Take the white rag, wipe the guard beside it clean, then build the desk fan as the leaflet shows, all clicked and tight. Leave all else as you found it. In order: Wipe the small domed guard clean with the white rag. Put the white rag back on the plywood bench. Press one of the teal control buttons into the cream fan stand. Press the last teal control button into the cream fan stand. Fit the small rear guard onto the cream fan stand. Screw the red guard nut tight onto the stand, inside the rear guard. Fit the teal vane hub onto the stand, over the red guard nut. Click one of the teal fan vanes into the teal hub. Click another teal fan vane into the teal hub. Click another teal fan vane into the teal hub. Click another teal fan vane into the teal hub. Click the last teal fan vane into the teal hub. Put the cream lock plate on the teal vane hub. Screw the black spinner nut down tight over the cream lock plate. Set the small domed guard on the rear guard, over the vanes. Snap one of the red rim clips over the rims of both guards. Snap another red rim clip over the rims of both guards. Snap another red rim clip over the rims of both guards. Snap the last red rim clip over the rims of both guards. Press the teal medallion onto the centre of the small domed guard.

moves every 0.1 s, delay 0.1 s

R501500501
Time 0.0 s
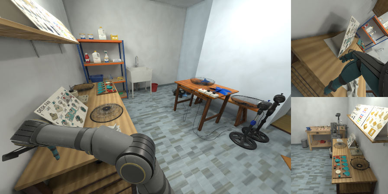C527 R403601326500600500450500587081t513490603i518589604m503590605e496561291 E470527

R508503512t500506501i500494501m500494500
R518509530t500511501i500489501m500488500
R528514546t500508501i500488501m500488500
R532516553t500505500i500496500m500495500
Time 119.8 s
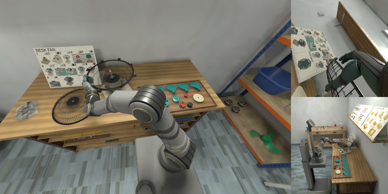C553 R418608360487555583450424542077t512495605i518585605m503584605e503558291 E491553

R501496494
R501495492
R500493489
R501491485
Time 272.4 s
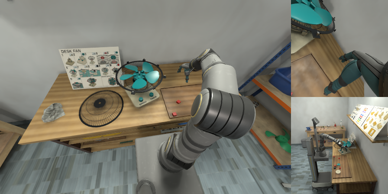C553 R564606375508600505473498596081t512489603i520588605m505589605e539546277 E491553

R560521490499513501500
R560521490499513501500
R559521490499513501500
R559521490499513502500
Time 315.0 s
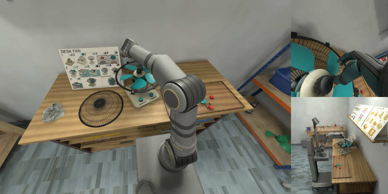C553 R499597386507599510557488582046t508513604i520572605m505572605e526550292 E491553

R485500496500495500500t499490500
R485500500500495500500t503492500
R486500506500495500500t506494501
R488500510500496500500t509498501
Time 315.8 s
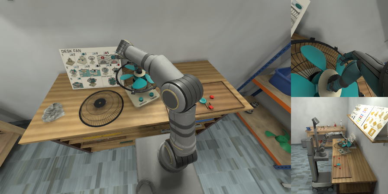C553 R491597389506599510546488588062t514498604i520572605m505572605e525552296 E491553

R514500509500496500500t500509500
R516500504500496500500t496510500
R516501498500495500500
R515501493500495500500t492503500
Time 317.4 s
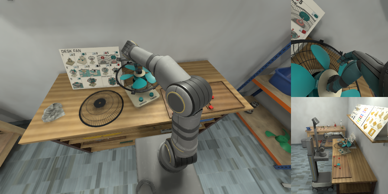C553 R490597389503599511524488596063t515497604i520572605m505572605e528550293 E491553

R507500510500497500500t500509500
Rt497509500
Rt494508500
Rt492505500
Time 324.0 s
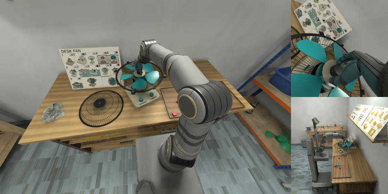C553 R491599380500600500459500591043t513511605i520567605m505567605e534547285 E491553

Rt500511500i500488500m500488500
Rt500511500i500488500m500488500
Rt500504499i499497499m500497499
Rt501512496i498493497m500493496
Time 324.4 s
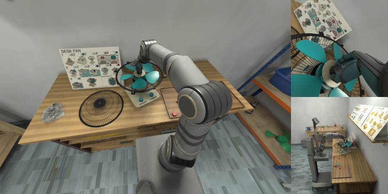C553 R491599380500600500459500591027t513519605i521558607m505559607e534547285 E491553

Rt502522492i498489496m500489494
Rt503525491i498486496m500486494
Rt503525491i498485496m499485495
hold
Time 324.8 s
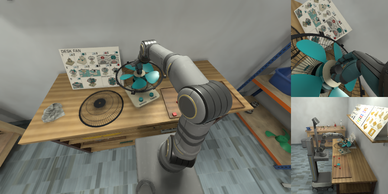C553 R491599380500600500458500591026t513521604i521558605m506559605e534547285 E491553

hold
R502499500
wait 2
R502499500500510500500
R501499500500519500500
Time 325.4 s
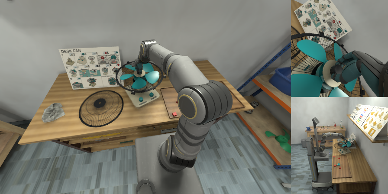C553 R491599380500600500459500591025t513521604i521558605m504559605e534547285 E491553

R501499500500526500500
R501499500500527500500
R501499500500527500500
R501499501500527500500
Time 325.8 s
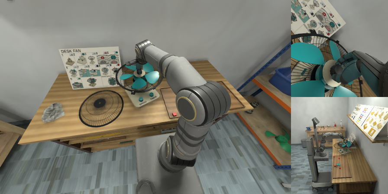C553 R491599380500600500488500599024t510521604i521558605m504559605e532547284 E491553

R501499501500527500500
R500499501500527500500t508524492
R501499501500526499500
R501499501500526499500t511525492e495506518
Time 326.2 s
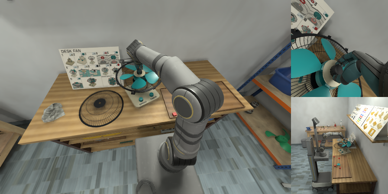C553 R491599380500600500521500598024t507521604i521557605m504558605e530549288 E491553

R501499501500521500500
R501499501500515500500
R500499500500510500500t513526491m500488495
R500499500499509500500
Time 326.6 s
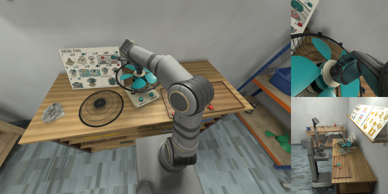C553 R491599381500600500543500590024t507521604i521556605m504557605e529550293 E491553

R501500500500500500500t515526491i497487496
hold
hold
hold
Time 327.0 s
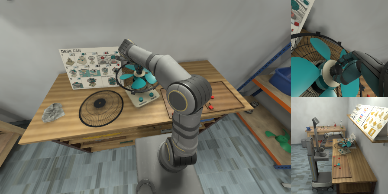C553 R491599381500600501543499590024t508521604i521556605m505557605e529550292 E491553

Rt515526490i497486495
hold
R500499501500503500500
R500499501500507500500t516526490
R500499501500511500500
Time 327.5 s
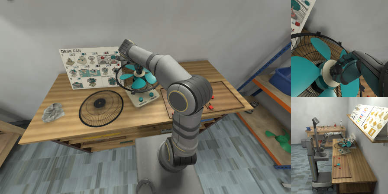C553 R491599381500600500545500589024t508521604i521556605m505557605e529550293 E491553

R500500501500512500500
R500500501500512500500t517527490
R500500501500512500500
R500499501500511500500
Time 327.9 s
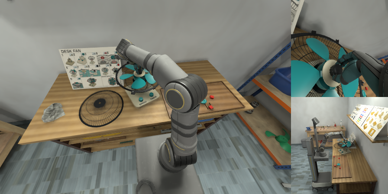C553 R491599380500600500557500582024t508521604i521557605m505557605e527552296 E491553

R500499501500509500500
R500500501500507500500
R500500501500500500500
hold
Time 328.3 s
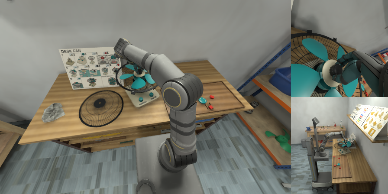C553 R491599380501600500562500578024t508521604i521557605m505557605e526552297 E491553

Ri496485495
hold
hold
R501500500500505500500
R501500500500509500500
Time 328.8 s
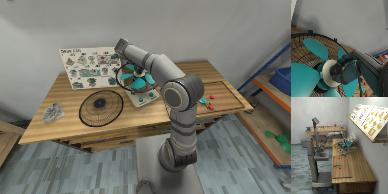C553 R491599380500600500561500579024t509520604i520557605m505557605e526552296 E491553

R501500500500512500500
R501500500500513500500
R501500501500513500500
R501500501500513500500
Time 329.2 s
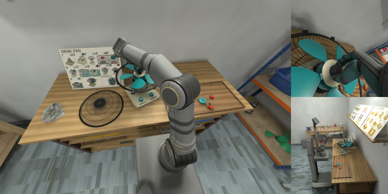C553 R491599380500600500571500571024t509520604i520557605m505557605e525554299 E491553

R501500501500513500500
R500500501500512500500
R500500501500509500500
hold
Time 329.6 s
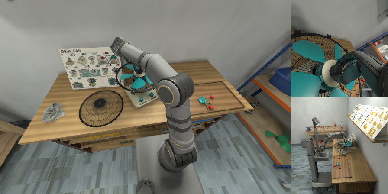C553 R491599380500600500578500562024t507521604i520557605m505557605e523555301 E491553

R501500500
hold
R500500501500500500500
hold
hold
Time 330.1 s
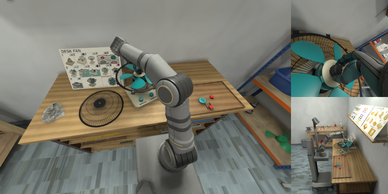C553 R491599380500600500579499562024t507521604i520557605m505557605e522556302 E491553

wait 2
Rt513520495i498489497m500492497
Rt504506499i499497499m500497499
Rt500499500i500501500m500501500
R500499500t501499500i500502500m500501500
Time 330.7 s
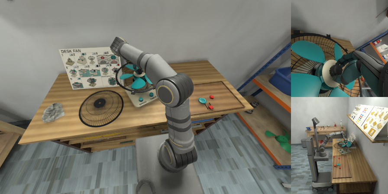C553 R491599381500600501579499562025t505520604i520557605m505558605e522556302 E491553

Rt502498500i500502500m500502500
Rt502498500i500502500m500502500
R501500500t503494500i499506500m500506500
Rt505489501i499513500m500511500
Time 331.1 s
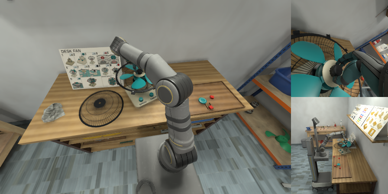C553 R491599380500600501579499561031t506517604i520560605m505561605e522556302 E491553

Rt505486501i500516500m500515500
Rt504484501i500517500m500517500
Rt502486500i500513500m500514500
hold
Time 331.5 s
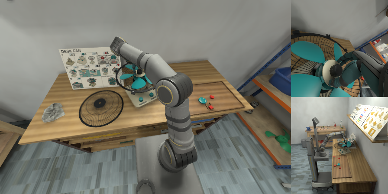C553 R491599380500600500579499561060t511504605i520576606m505575606e522556302 E491553

hold
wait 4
R501499501
R501498501
R501495500
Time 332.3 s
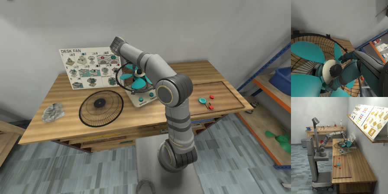C553 R491599381500600500579499561077t512495605i520584606m505584606e522556302 E491553

R499490499500499500500
R491478497500494500500
R482470494501489499500
R472476490502483499500
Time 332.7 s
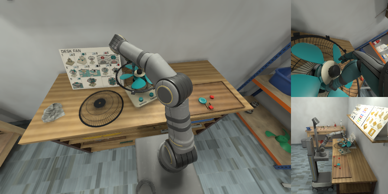C553 R489594380500600501577499564077t512495605i520584606m505584606e521556301 E491553

R465487488502480498500
R462497487502478498500
R462500488502477498500
R462502487502477499500
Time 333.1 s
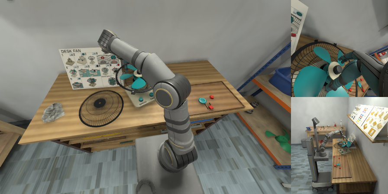C553 R479589376502600503562496579077t512495605i520584606m505584606e520555299 E491553

R463503487502477499500
R462504487503478500500
R462505488503478500500
R462505488503478500500
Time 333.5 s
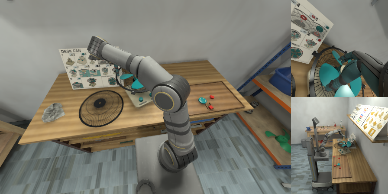C553 R463591371503600507533492594077t512495605i520584606m505584606e519554296 E491553

R463506487502477500500
R463507487503477500500
R463509487503477500500
R463517487503477501500
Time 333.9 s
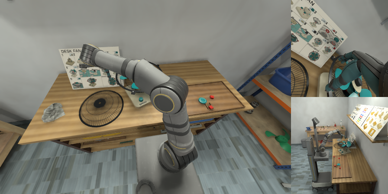C553 R449593367501599511505489599077t512495605i520584606m505584606e517554295 E491553

R463525488502478501500
R463534488502478501500e496505509
R463540488503477501500e494508511
R463543488503477502500e493509512
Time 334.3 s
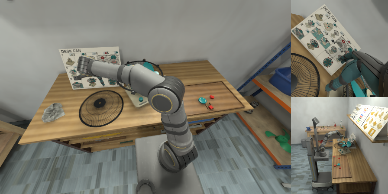C553 R435603362497599514478486596077t512495605i520584606m505584606e515556298 E491553

R463544488502477502500
R463544487502478502500
R465542488502479502500
R474532491502483502500
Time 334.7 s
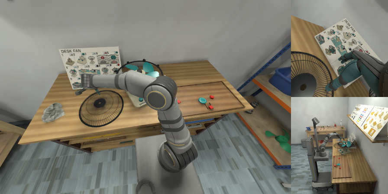C553 R421619357491598516452482586077t512495605i520584606m505584606e511560302 E491553

R483521495501489501500
R492511498501494501500
hold
R500501500
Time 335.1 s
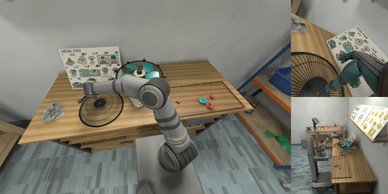C553 R414626355488598516441480578077t512495605i520584606m505584606e509563304 E491553

hold
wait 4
R501502500
R503514500500499500500
R504526500499498500500
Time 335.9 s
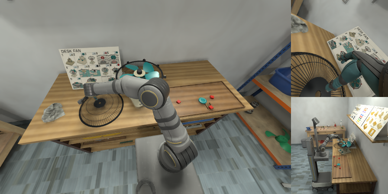C553 R414627355488598516441480578077t512495605i520584606m505584606e508563304 E491553

R504523501
R503513501
R501508500
R501511500
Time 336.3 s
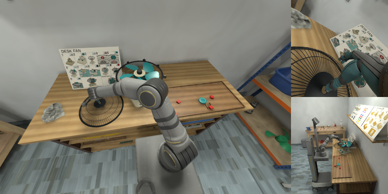C553 R415634355488598515439481577077t512495605i520584606m505584606e507564305 E491553

R501513500501500501500
R501512501t501501500i500499500m500499500
R500509501503500502500t501504501m500498500
R500506502504500503500t501510502i500496501m500496500
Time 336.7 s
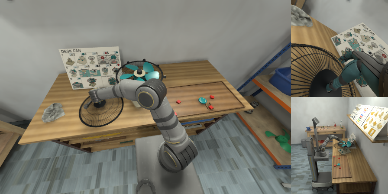C553 R415639355487598516439479577076t512495605i520583606m505584606e506565305 E491553

R501502500505500505500t501515502i500494501m500493500
R502500500506500505500t501512501i500495501m500495500
R502499499505500504500t500510501i500496501m500496500
R501499499504500504500t500503500i500499500m500499500
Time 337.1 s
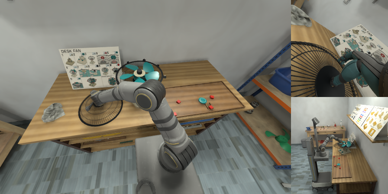C553 R415640355482596522440471575058t513507606i520578607m505577606e505564303 E491553

R502500499504500503500t500504500i500499500m500499500
R502500499504500503500t500501500i500501500m500501500
R502500499504500503500t500503500i500499500m500499500
R502500498504500503500t500499500i500501500m500501500
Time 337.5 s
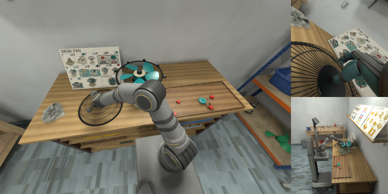C553 R415640355478594527442465574054t513511607i520578607m505577606e505563302 E491553

R502501498503500503500t500501500i500499500m500499500
R502502498503500503500t500498500i500501500m500501500
R503502498503500503500t500501500i500499500m500499500
R503503498504500503500t500497500i500501500m500501500
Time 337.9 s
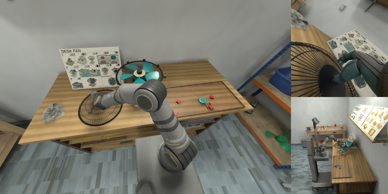C553 R415639355475592531443461572053t513512607i520577607m505577606e506563302 E491553

R503503498504500503500t501500500i500499500m500499500
R503504498t500496500i500501500m500501500
R503504498503500502500t500499500i500499500m500499500
R502505498503500502500t500499499i500499500m500499500
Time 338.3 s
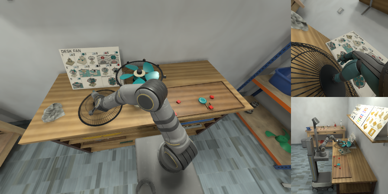C553 R416639354472590534444456571051t513514607i520577607m505577606e506562302 E491553

Rt500500499i500498500m500498500
hold
hold
hold
R502505499500500499500t501495500i500502500m500502500
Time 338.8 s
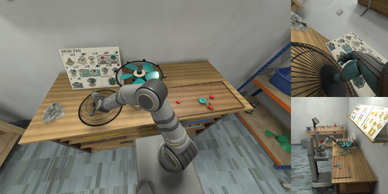C553 R416639354471589535445455570047t512516607i520575607m505575606e506562302 E491553

R502504499499500499500t501493500i500503500m500503500
R502503500499500499500t501497500i500501500m500501500
R501501500t500495500i500501500m500501500
R501498500t500499500i500499500m500499500
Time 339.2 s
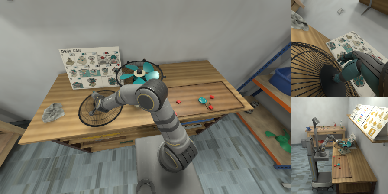C553 R416639354473590534444457571052t513513607i520578607m505577606e506562302 E491553

R500493500t500501500i500498500m500498500
R498485499t500504499i500496500m500496500
R495476498
R492471496t500505499i500498500
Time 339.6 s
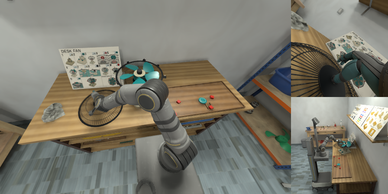C553 R416637353473590534444457571050t513512607i520575607m505574606e507561300 E491553

R490470494t500505498i500497499m500497499
R484471491t500505498i500497499m500497499
R479474489t501514496i500487498m500487498
R483483492
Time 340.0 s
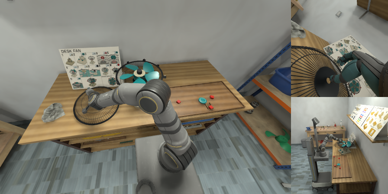C553 R411626351472590534444456570041t513517605i520571606m505571605e507559297 E491553

Rt500499500i500503499m500500501
R499497500t499498501i500503500m500500501
Ri500498500m500497501
Ri500490500m500493500
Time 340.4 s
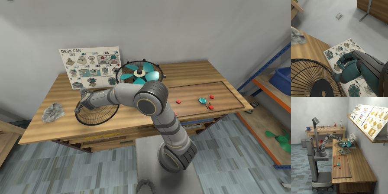C553 R407623349473590534444456571032t513522604i520567605m505565605e506559297 E491553

Ri500489500m500495500
Ri500495500m500495500
Rt500501500i500499500m500499500
R501500501499500500500t500504499i500500499m500498499
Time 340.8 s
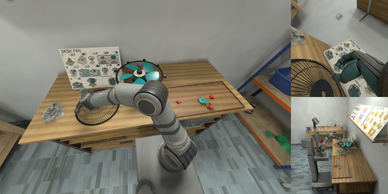C553 R407623349472590534444456570022t513522604i520557605m505557605e506559297 E491553

R501502503498500499500t500497501i500506501m501506501
R501504505497500498500t500482502i500517501m501517501
R501507508496500497500t500472501i500524501m500525501
R500508509495500496500t500476499i500520499m500521499
